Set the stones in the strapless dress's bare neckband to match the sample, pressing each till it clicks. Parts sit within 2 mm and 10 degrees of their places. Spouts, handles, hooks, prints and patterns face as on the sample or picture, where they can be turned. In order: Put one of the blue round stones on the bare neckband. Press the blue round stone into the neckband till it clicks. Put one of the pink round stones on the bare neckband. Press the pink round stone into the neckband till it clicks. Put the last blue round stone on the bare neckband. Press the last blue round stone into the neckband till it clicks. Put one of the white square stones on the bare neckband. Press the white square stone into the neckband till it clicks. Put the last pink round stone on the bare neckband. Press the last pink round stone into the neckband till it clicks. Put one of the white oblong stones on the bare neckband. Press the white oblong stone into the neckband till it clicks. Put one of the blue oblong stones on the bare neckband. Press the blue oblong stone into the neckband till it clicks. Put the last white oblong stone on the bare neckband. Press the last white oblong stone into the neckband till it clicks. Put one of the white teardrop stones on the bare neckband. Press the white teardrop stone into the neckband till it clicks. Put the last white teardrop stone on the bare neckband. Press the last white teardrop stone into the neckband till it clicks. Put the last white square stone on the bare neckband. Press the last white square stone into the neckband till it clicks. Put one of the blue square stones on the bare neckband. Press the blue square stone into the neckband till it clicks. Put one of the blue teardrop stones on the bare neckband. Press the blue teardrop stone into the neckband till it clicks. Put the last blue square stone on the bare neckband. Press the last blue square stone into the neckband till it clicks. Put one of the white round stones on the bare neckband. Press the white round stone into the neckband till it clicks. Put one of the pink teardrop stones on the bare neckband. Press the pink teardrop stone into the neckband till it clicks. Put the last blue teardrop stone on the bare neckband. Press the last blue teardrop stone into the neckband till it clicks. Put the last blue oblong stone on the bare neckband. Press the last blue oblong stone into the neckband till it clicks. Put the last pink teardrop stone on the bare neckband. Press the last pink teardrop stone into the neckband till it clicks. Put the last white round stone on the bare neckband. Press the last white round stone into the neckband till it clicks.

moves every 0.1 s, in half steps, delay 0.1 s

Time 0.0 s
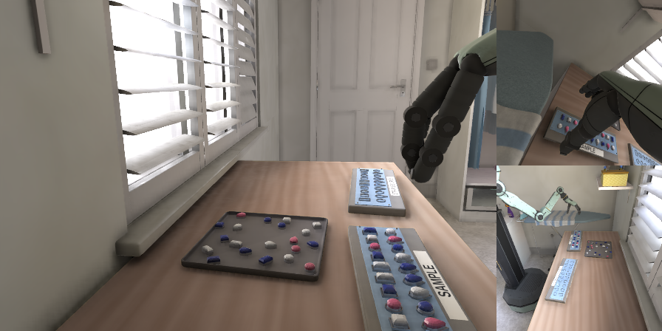C513 R558523332500600500405500531115t519487648i527625649m505626650r484626645e648514365

hold
B504500500
B515500500
B528500500
B540500501
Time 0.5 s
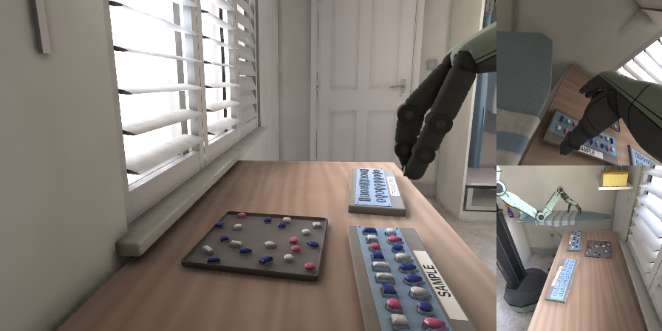C513 R553522333499600500405499531115t519487648i527625649m505626650r484626645e642514367

B547500501
B550500501
B547500500
B539500500
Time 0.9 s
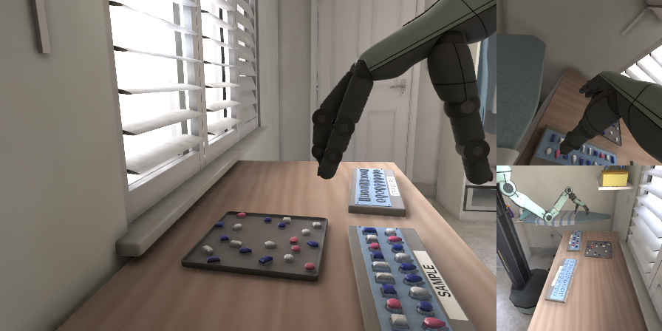C513 R534523339500600500405500531115t519487648i527625649m505626650r484626645e627514372

B528500500
B515500500
hold
hold
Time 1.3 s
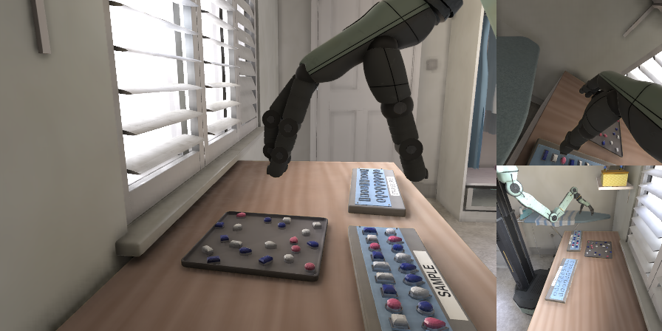C513 R524523343500600500405501531115t519487648i527625649m505626650r484626645e614514376

hold
hold
hold
hold
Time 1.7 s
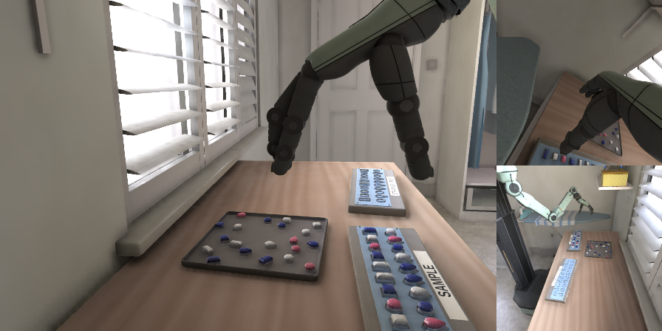C513 R524523342500600500405500531115t519487648i527625649m505626650r484626645e615514376

hold
hold
hold
hold
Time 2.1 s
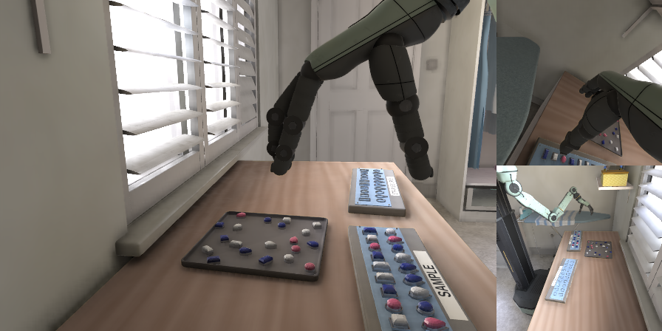C513 R525523342500600500405500531115t519487648i527625649m505626650r484626645e614514376

R500504500
R500516500e500516500
R500532500e500534500
R500546500e501544502
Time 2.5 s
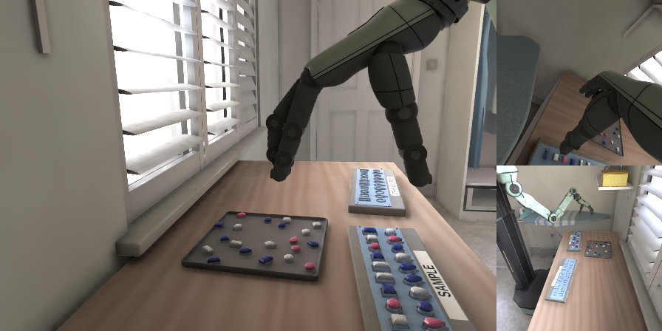C513 R525527342500600500405500531115t519487648i527625649m505626650r484626645e615518376

R500550500e503546503
R500548500e503544501
R500542500e501542502
R500538500e500540500
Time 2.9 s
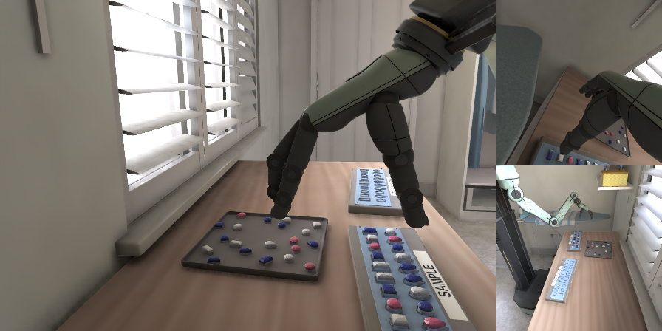C513 R525538342500600500405500531115t519487648i527625649m505626650r484626645e615528376

R501540502e500540500
R501538502e500540500
R500536500e499538498
R500528500e497536497
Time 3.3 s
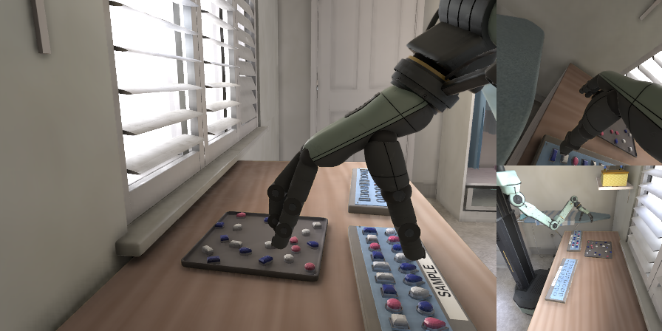C513 R525545342500600500405500531115t519487648i527625649m505626650r484626645e615534376

R500514500e497522497
hold
hold
hold
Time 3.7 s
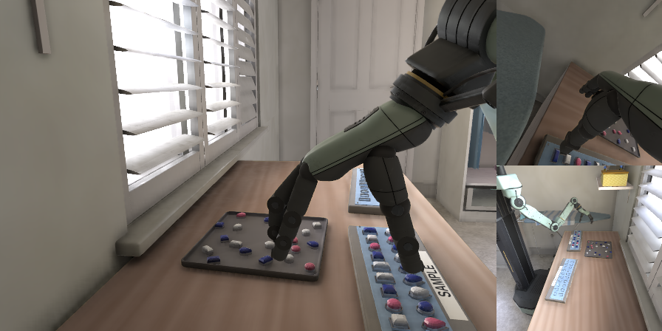C513 R525548342500600500405500531115t519487648i527625649m505626650r484626645e614539376

hold
hold
Ri499500500m500496500
Ri497500500m500472496r500482501
Ri494500500m501440475r500449490
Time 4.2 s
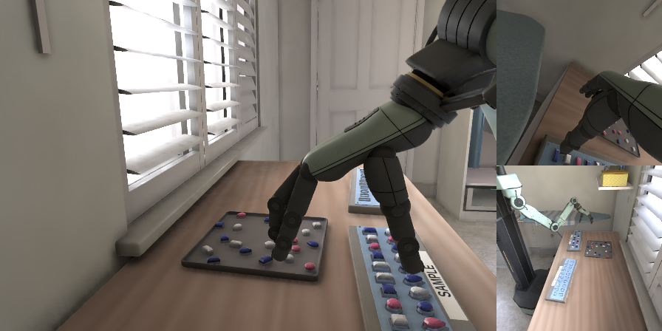C513 R525548342500600500405500531115t519487648i526625649m505617650r484622646e615539376

Ri494500499m502438453r502426457
Rm502460449r503443438
Rm502484468r503475447
Ri499504499m501496489
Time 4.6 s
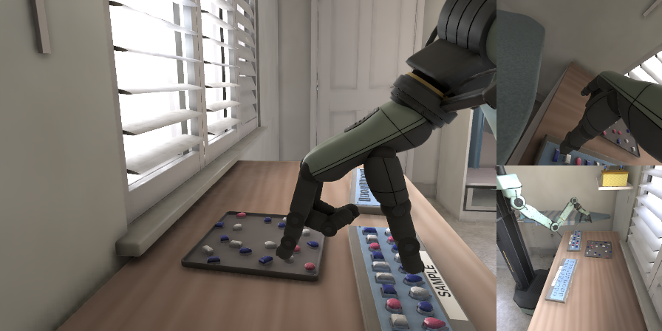C513 R525548342500600500405500531081t519487647i520620650m507554596r486548588e615539376

Rm501498493r500501492
Rt500501500i499500500
R500502509t500504501i500493501
R499502522500498500500t500507501i500489501
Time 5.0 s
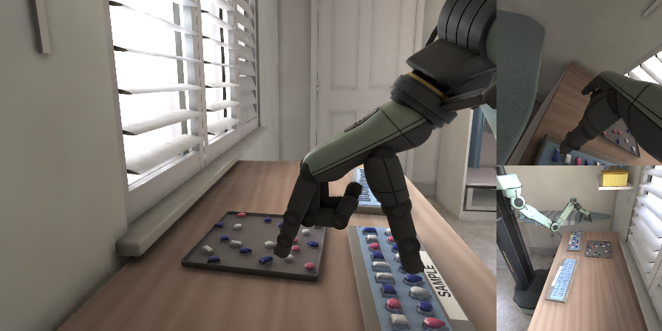C513 R525548343500600500405500531079t520489648i520621650m508553590r486549580e615539376

R498506540t500510501i500489500
R495510557500496500500t500511501i500490500
R492512576500496500500t500511500i500490500
R493514591500494500500t500511500i500490497
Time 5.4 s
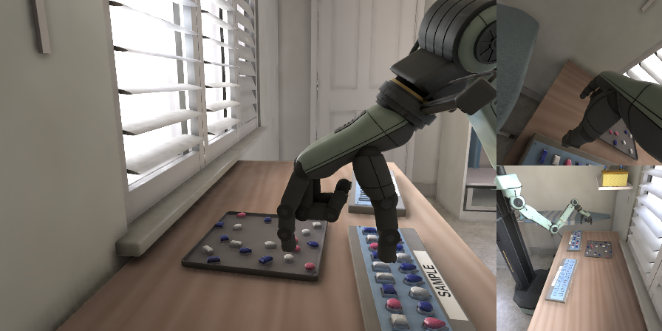C513 R523550355500600500404500528059t520501649i520607650m508552589r486549580e616543383

R494518599500494500500t500510499i500489491
R492518600500494500500t500509496i501490486
R492518598500494500500t500510489i502491484
R492520598500494500500t501511482i502491489
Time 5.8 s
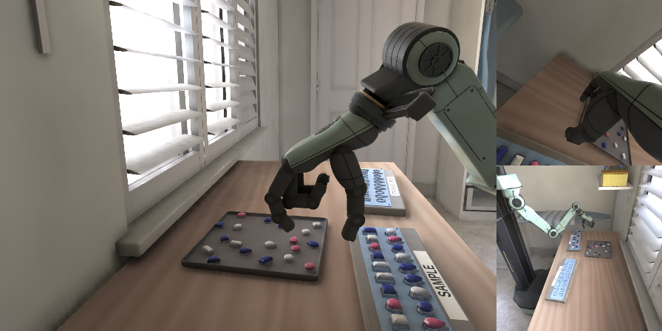C513 R522554377500600500403500523038t520515645i521592636m508552589r486549580e618548396

R494522599502494499500t502508484i502491495
R494522599502494499500t501508490i501490499
R492524598500494500500t501508497i501495500
R492524598500494500500t500510499i500495500
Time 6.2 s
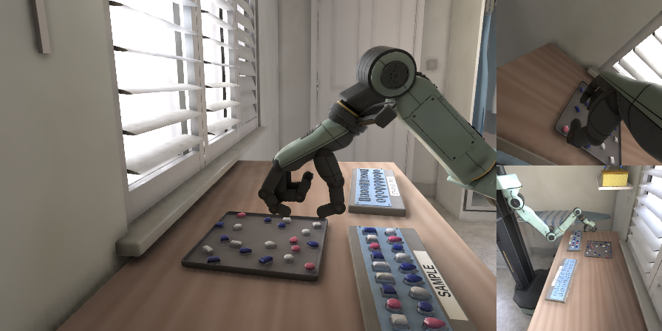C513 R521558396501600500402501519023t522524629i523581631m508552589r486549580e620550404

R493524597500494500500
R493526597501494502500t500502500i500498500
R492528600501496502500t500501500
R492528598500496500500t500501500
